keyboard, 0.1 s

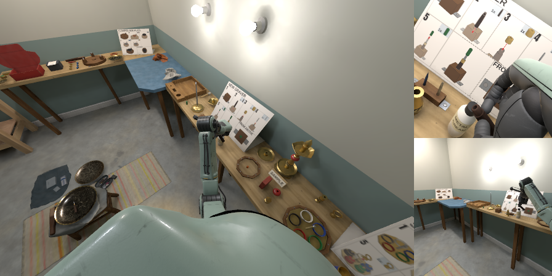R 75 635 548, -3 99 15, 78 -7 62, 4, tips 22 39 128, 24 69 131, 8 54 76, -13 52 67. Base. Head 41 50. Camera 770, 0 77 64, 100 0 0

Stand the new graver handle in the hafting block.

> a9 r3 w7 i3 e2 j2 x4
